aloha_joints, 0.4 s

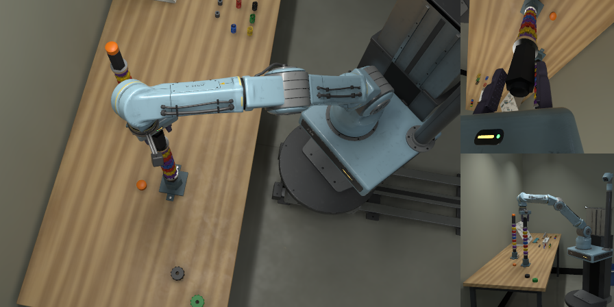R joints 5 44 -34 48 -119 -114 -80, 650 -189 1124, 1 1 -100, 100 -3 1, 47. Torso joints 477. Base. Camera 760 268 2211, -21 -27 -94, -80 60 1
[0.082, 0.761, -0.594, 0.834, -2.076, -1.992, -1.388, 0.66, 0.477, 0.000, 0.000, 0.000]

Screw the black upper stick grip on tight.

[0.075, 0.711, -0.511, 0.908, -2.180, -1.928, -2.177, 0.66, 0.477, 0.000, 0.000, 0.000]
